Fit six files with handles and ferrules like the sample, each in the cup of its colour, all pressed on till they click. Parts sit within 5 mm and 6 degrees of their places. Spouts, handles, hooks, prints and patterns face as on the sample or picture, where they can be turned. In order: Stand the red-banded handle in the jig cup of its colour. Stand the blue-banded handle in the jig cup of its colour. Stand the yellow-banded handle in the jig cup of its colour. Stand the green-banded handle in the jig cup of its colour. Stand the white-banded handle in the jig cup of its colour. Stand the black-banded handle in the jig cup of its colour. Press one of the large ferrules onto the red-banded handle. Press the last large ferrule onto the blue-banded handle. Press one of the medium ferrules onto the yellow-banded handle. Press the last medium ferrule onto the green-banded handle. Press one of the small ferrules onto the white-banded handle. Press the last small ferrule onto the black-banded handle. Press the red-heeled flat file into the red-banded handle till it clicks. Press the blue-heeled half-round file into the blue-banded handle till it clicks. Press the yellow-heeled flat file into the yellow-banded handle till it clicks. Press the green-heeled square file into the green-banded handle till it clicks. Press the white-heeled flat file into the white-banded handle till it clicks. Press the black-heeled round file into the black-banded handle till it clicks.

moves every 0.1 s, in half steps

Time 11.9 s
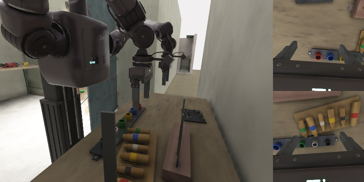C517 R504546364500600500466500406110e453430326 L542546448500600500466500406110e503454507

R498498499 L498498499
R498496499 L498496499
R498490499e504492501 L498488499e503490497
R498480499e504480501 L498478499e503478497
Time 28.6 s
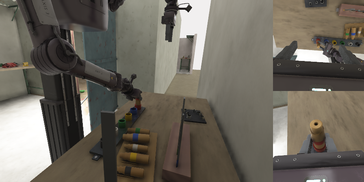C517 R503576460540558571587500451032e440506349 L542487448500600500466500406110e503395507

R497526497
R497520497
R497514497
hold
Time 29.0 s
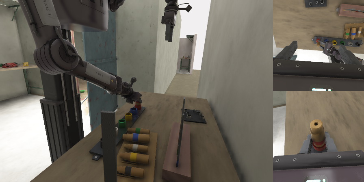C517 R503580460540558571587500451032e440506351 L542487448500600500466500406110e503395507

hold
hold
R497500497500500500516
hold
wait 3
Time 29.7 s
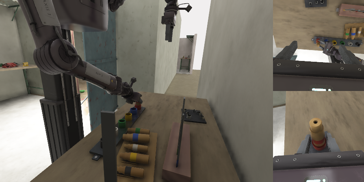C517 R503580460540558571587500451047e440506351 L542487448500600500466500406110e503395507

R498498501
hold
hold
R497492497
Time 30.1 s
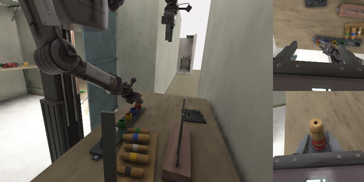C517 R503580460540558571587500451048e440506352 L542487448500600500466500406110e503395507

R493482490
R488470480498500499500
R486460473497500497500
R486460465494496493500
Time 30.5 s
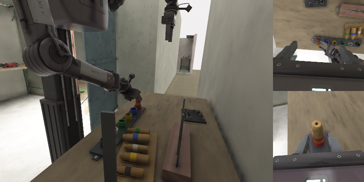C517 R500573455541559570587498451048e438506345 L542487448500600500466500406110e503395507

R487470462489494489500
R494484462483490484500
R497496461479488479500
R501502458477486477500
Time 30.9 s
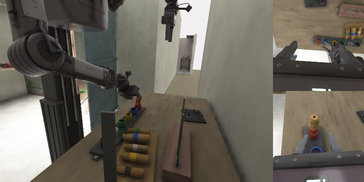C517 R499571446543563565589480460048e437505336 L542487448500600500466500406110e503395507

R498506457475486478500e519486470
R498506457473486478500
R498504457473484478500
R498504457473484478500
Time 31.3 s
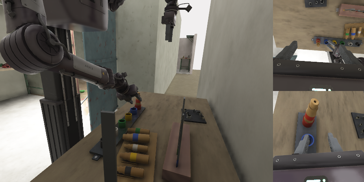C517 R500572438546567557588461474048e440502329 L542487448500600500466500406110e503394507

R501504458474484480500
R501504458472484481500
R501504458472482481500
R498506457472482483500
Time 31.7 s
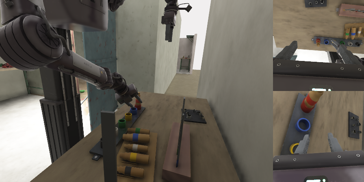C517 R500573428550572548582443499048e443499324 L542487448500600500466500406110e503395507

R498504457472482483500
R498504457470482483500
R498504457471482485500
R499502459471482487500
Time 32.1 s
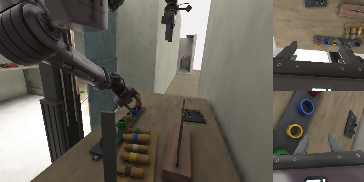C517 R500574418553575539574436523048e447495319 L542487448500600500466500406110e503395507

R500504456471482487500
R498504457471482487500
R498504457471482487500e525480485
R498504457470480488500
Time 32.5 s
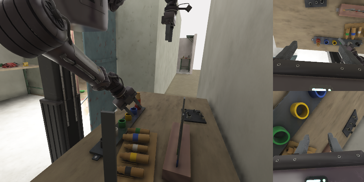C517 R500575410555578531564437545048e451491316 L542487448500600500466500406110e503395507

R500504456470480490500
R498504457471480492500
R498502457471480492500
R498502457469480492500
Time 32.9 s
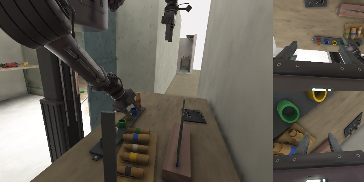C517 R501576399557580520549448570048e455487313 L542487448500600500466500406110e503395507

R498504457469480492500
R499504459469480494500
R498504457470480496500
R498502457470480496500
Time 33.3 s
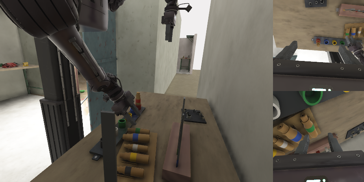C517 R501577390558581510535465587048e460482312 L542487448500600500466500406110e503395508

R498502457470480496500
R498504457470480498500
R498504457468480499500
R497502459470480498500
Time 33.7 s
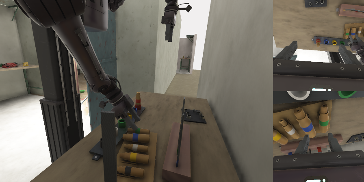C517 R501578381559581500519486597048e464478311 L542487448500600500466500406110e503395508

R496502464475482499500
R498502471480488502500
R499500482486492502500
R497500490494496500500
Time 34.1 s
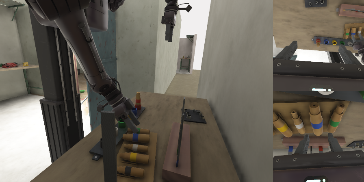C517 R501578375558581494511500599048e466476310 L542487448500600500466500406110e503395508

hold
hold
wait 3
R495500497
hold
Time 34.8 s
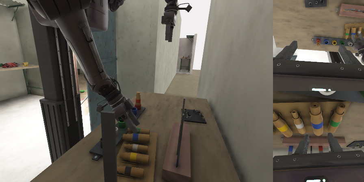C517 R501579375559581494511500599048e466475310 L542487448500600500466500406110e503395508

hold
hold
R499510498
R501522498
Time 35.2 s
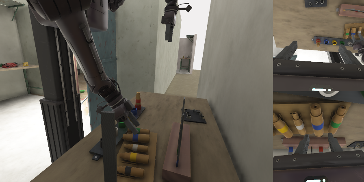C517 R501580375559581494511500599048e466476311 L542487448500600500466500406110e503395508

R501530498
R500534500
R498532501
R498526499
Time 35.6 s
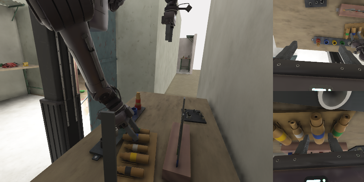C517 R501588375559581494511500599048e466479314 L542487448500600500466500406110e503395508

R499520498500500500500e487516506
R498516501e482518501
R498510499e484514500
R496506499e487508499
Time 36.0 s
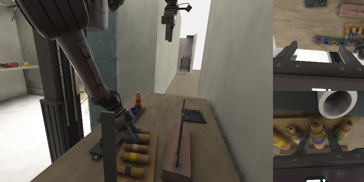C517 R502591375558581494511500599048e463483315 L542487448500600500466500406110e503395508

Re494504500
hold
hold
R498498499500500500460
R498500499500500500460
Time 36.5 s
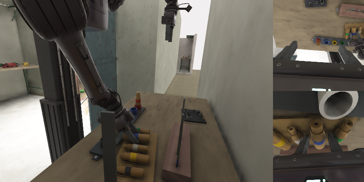C517 R501591375558581494511500599048e462483315 L542487448500600500466500406110e503395508

R498500499500500500460
R498498499500500500460
R498498499500500500490
R498498501500500500490
R498500501500500500490
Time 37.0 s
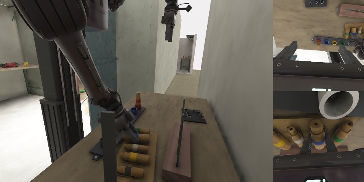C517 R501591375558581494511500599032e462483315 L542487448500600500466500406110e503395508

hold
R498498499
hold
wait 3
R498486499
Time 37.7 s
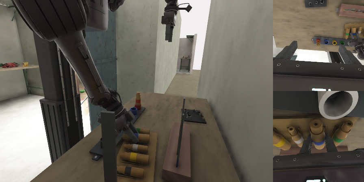C517 R501591375558581494511500599032e462483315 L542487448500600500466500406110e503395508

R498472499
R499458502504502499500
R498448507508504498500
R497450511512508499500
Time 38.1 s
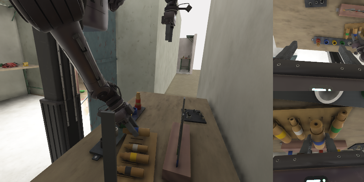C517 R501583376558581495512497599032e462479311 L542487448500600500466500406110e503395508

R497460518518514499500
R496468524525518499500
R496474530529520500500
R496476530532520501500
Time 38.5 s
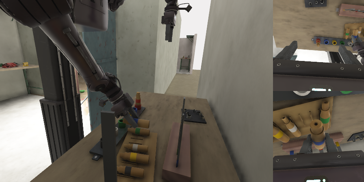C517 R501575381558581502525480595032e459479307 L542487448500600500466500406110e503395508

R496476530532520501500
R496476530532520501500
R496476530530520502500
R495478528530520504500
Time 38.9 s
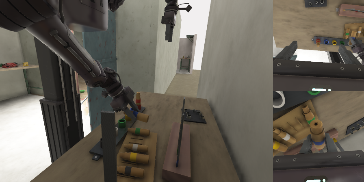C517 R501570388558581512539459583032e454481305 L542487448500600500466500406110e503395508

R494478531531520506500
R494480531531520506500
R493484533531520506500
R493486535529520508500
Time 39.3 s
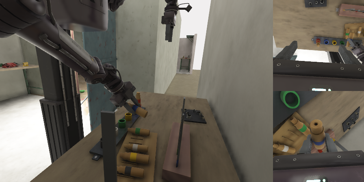C517 R500566395557579522553444564032e448483305 L542487448500600500466500406110e503395508

R495488535529520508500
R495492535530518510500
R494496537530518510500
R494496537530520510500
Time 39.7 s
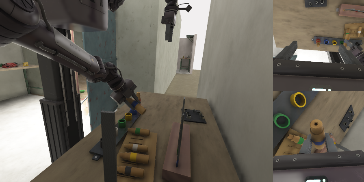C517 R499565403554578532566437541032e444487306 L542487448500600500466500406110e503395507

R494496537530520510500
R494496537529518513500
R494498539529518515500
R494498539529518515500
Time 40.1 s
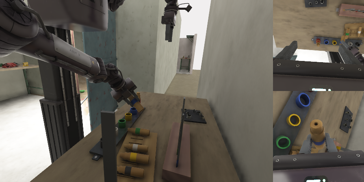C517 R499564412552575541576438516032e441491310 L542487448500600500466500406110e503395507

R494498537527518515500
R493500535527516515500
R494500537530516517500
R493502535528518517500e495514518
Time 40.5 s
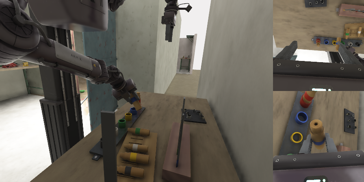C517 R498564420549571550584447493032e438495314 L542487448500600500466500406110e503395507

R493504535528518517500
R494506537528516519500
R493506535526514520500
R493506535526514520500
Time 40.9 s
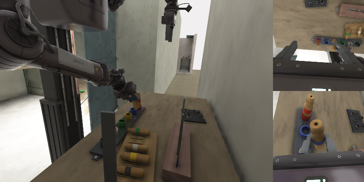C517 R497566428546567559589463472032e436498319 L542487448500600500466500406110e503395507

R493508535525516522500
R495508535525516522500
R495508533525514522500
R492508531522512521500
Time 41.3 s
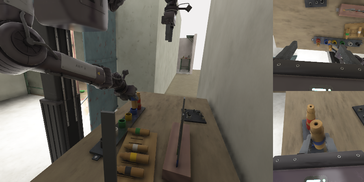C517 R496568436542562566589486457032e433502325 L542487448500600500466500406110e503395507

R495506526519510515500
R495502518513506511500
R496500509508504508500
hold
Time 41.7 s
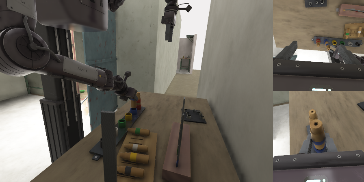C517 R496569441540559570587499451032e432503329 L542487448500600500466500406110e503395507

hold
hold
hold
R498506501
R500512500
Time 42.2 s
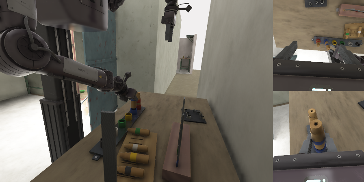C517 R496570441540559570587500451032e432503329 L542487448500600500466500406110e503395507

R498514501
R498516499
R498520499
R498524499
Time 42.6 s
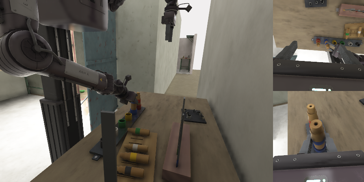C517 R496574441540559570587500451032e433504331 L542487448500600500466500406110e503395507

R498528499
R498526499
R498520499
R498512499
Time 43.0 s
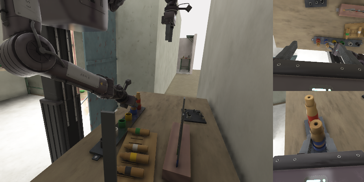C517 R496580441540559570587500451032e433505334 L542487448500600500466500406110e503395507

hold
R497502497
hold
hold
R497502497498500501516
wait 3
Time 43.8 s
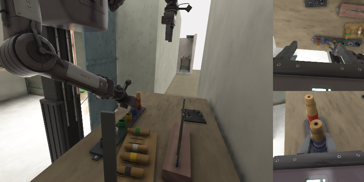C517 R496580441540559570587500451041e433505334 L542487448500600500466500406110e503395507

hold
hold
R497492497
R493484491
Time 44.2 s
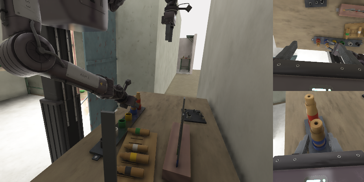C517 R496580441540559570587500451048e433505334 L542487448500600500466500406110e503395507

R491472482499500498500
R486460473e494486458
R486460465494498493500
R489470460489494489500
